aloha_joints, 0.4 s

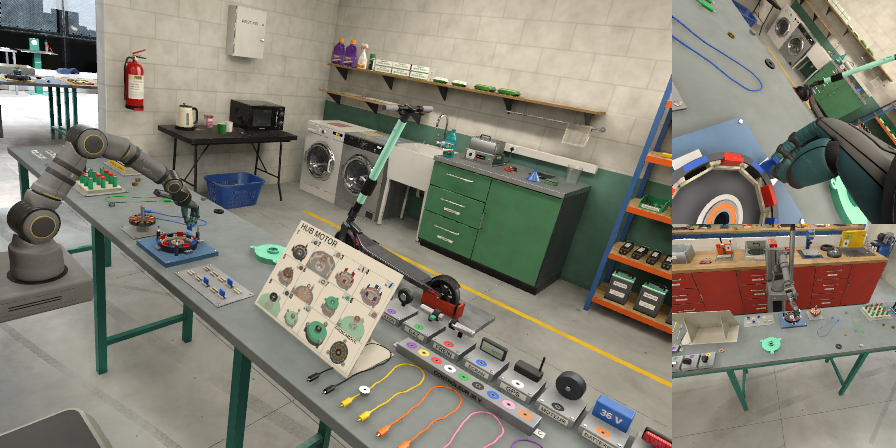R joints -8 28 -4 97 27 20 -34, 583 84 93, 1 0 -100, 96 29 1, 0, tips 12 34 104, 19 47 105, 4 46 105. Torso joints 554. Base. Camera -276 -1400 773, 70 62 -34, 69 -70 15
[-0.146, 0.484, -0.064, 1.701, 0.464, 0.341, -0.585, 0.00, 0.012, 0.034, 0.104, 0.019, 0.047, 0.105, 0.004, 0.046, 0.105, 0.554, 0.000, 0.000, 0.000]

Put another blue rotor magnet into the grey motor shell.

[-0.124, 0.529, -0.023, 1.708, 0.484, 0.288, -0.620, 0.00, 0.014, 0.053, 0.096, 0.017, 0.036, 0.101, 0.004, 0.037, 0.100, 0.554, 0.000, 0.000, 0.000]
